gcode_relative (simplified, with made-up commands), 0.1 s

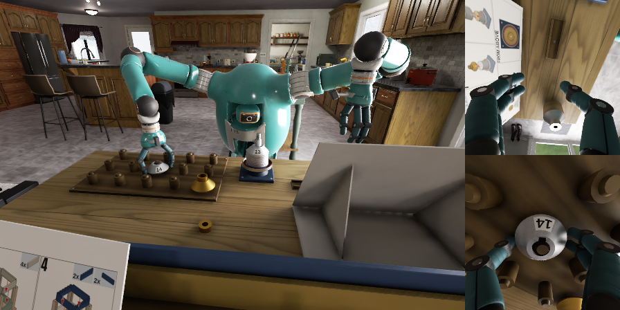R 489 -247 23, -2 2 -100, -84 54 2, 82, tips 0 -53 146, 12 47 147, -12 44 147. L 415 398 204, 0 -1 -100, -95 -30 0, 57, tips 0 37 146, 12 -37 147, -12 -37 147. Base. Camera 1119 260 423, -86 -28 -42, -31 95 0

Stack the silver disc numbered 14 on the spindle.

T1 G91 G1 X0.0 Y0.0 Z0.0 A0.0 B0.0 C0.0 S79.9
T1 M100 (thumb) 0.0 3.5 0.0
T1 M100 (index) 0.0 -2.1 0.0
T2 G91 G1 X0.0 Y0.0 Z0.0 A0.0 B0.0 C0.0 S56.5
